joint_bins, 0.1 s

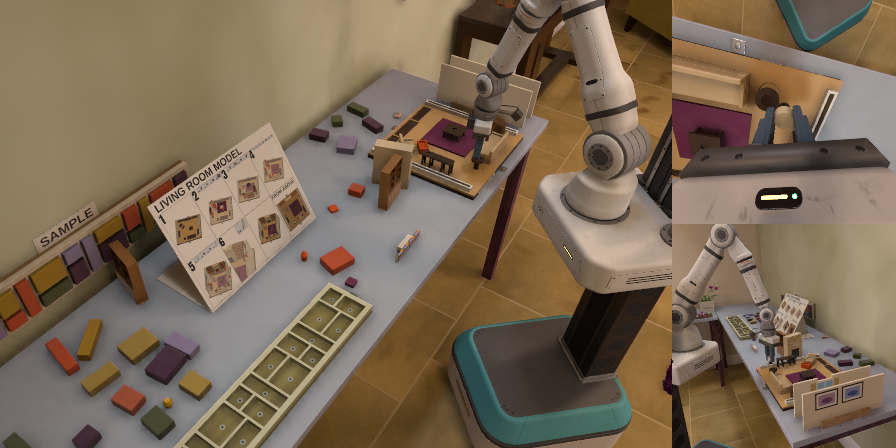R joints 66 32 130 1 19 -40, 222 -358 83, 0 1 -100, 44 90 1, 23. Torso joints 572. Base. Camera 887 983 1102, -13 -72 -68, -99 16 1

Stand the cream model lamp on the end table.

131 131 126 126 126 129 47 128 128 128 128
